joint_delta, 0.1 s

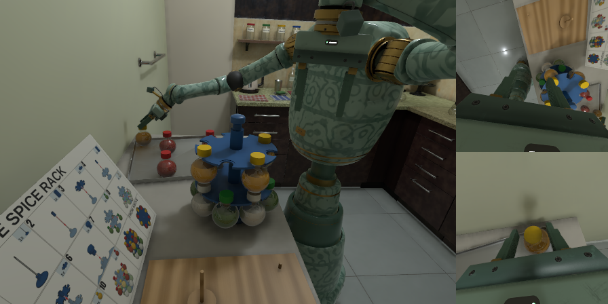R joints 53 34 -46 56 40 -48 -132, 698 -410 106, 73 -17 -66, -22 -98 1, 56. L joints 112 68 -86 98 156 -142 -45, 422 403 391, 1 0 -100, 75 -67 1, 60. Torso joints 418. Base. Camera 738 778 510, -33 -84 -42, -94 34 4

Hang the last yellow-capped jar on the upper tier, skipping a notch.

R498496497489494513498500 B500500500
